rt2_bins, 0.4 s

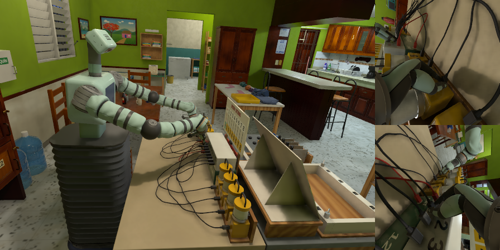R 628 -47 119, 42 0 -91, 0 100 0, 0, tips 16 31 104, 13 50 105, 6 37 52. L 626 230 44, 42 16 -89, 0 98 17, 0, tips 16 -31 104, 13 -50 105, 5 -38 52. Base. Camera 390 -1160 676, 10 92 -37, 99 -8 6

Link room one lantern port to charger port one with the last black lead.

0 119 130 128 128 128 128 255 126 128 128 128 128 128 128 128 128 120 125 128 128 128 128 254 127 128 129 128 128 128 128 128 128 128 128 128
